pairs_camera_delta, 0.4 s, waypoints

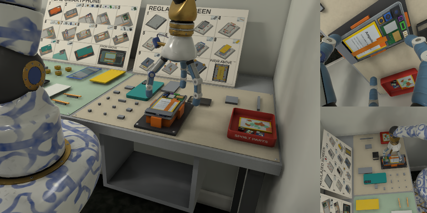R 43 -39 671, -5 91 41, 98 -3 19, 125, tips 0 -72 147, 61 35 147, -61 35 147. Base. Camera 324, 3 -91 -42

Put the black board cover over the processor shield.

position x=+31 y=-10 z=+37 rotation rx=+0.9 ry=-21.8 rz=-9.4 grip=-14 thumb thumb_x=+0 thumb_y=+9 thumb_z=+0 index index_x=-6 index_y=-3 index_z=+0 middle middle_x=+6 middle_y=-3 middle_z=+0 | base forward=+0 left=+0 turn_left=+0.0
